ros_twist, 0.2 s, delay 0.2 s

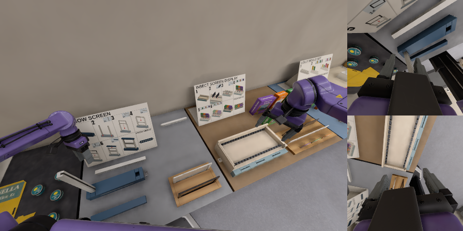R 465 -390 321, 0 0 -100, -64 -77 0, 94. L 352 436 175, -36 -17 -92, -27 -92 28, 52. Base. Camera 128 5 773, 66 4 -75, 6 -100 0

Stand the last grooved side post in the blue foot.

right_twist: {linear: {x: 0.000, y: 0.000, z: 0.000}, angular: {x: 0.00, y: 0.00, z: 0.00}}
right_gripper: {position: 0.094}
left_twist: {linear: {x: 0.001, y: -0.013, z: -0.043}, angular: {x: -0.28, y: -0.48, z: -0.41}}
left_gripper: {position: 0.052}
cmd_vel: {linear: {x: 0.000, y: 0.000}, angular: {z: 0.00}}
